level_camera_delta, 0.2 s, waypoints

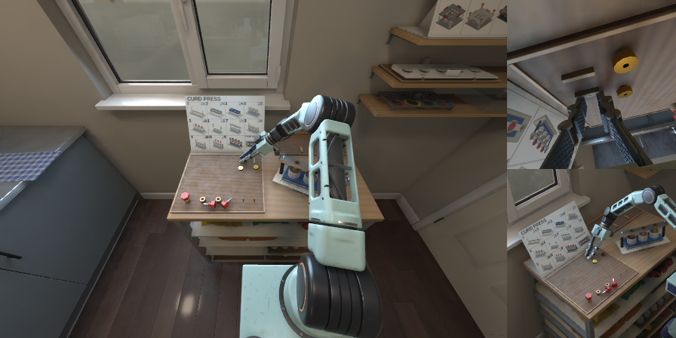R -53 651 637, -71 71 0, 1 0 -100, 21. Base. Camera 1561, 0 76 65, 100 0 0

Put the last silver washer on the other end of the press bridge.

R506477498500499499499 B500500500
